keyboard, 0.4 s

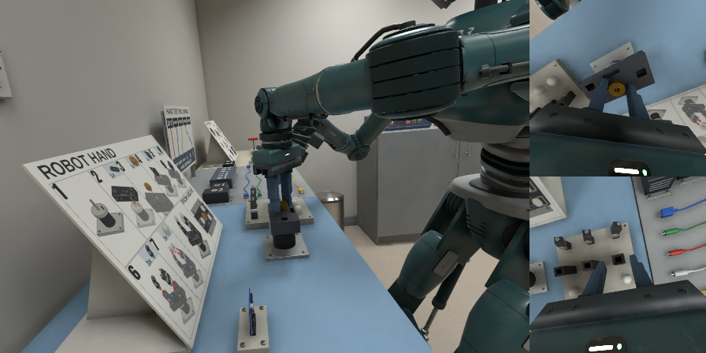R 24 207 872, -53 85 -3, -5 1 100, 42. L 20 196 591, 0 100 0, -62 0 -79, 33. Base. Camera 301, -2 22 97, 100 8 0

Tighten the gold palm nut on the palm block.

L> q20
